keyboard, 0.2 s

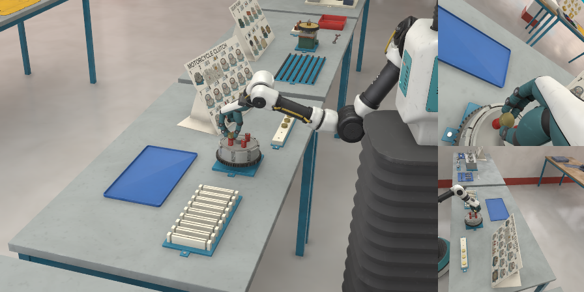R 48 924 1847, 0 100 -1, -87 0 50, 16, tips 14 29 125, 24 60 125, 6 61 125, -10 41 58, -21 40 53. Base. Camera 1054, 0 47 88, 100 -1 0

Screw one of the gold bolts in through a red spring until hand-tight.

> d1 e23 x15 ring -1 1 -1
